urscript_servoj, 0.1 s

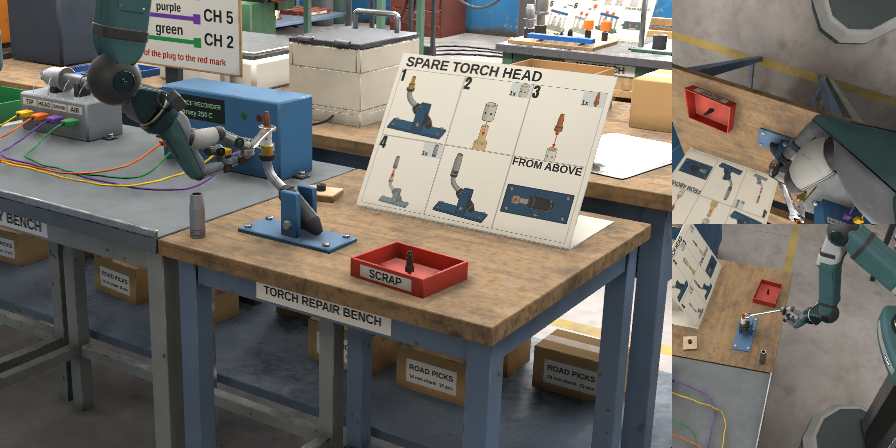R joints 33 59 132 -60 -171, 449 -277 175, 78 -62 -8, 1 14 -99, 0, tips 18 38 123, 18 46 123, 6 45 63. Torso joints 835. Base. Camera -998 -1064 582, 87 38 -30, 40 -92 1
servoj([0.5761, 1.0276, 2.3008, -1.0412, -2.9890])
rq_move(255)
set_thumb([0.018, 0.038, 0.123])
set_index([0.018, 0.046, 0.123])
set_middle([0.006, 0.045, 0.063])
set_torso([0.835])
set_base([0.000, 0.000, 0.0000])

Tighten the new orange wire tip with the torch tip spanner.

servoj([0.5668, 1.0295, 2.3097, -1.0524, -2.9851])
set_thumb([0.025, 0.066, 0.109])
set_index([0.023, 0.019, 0.106])
set_base([0.000, 0.000, 0.0004])
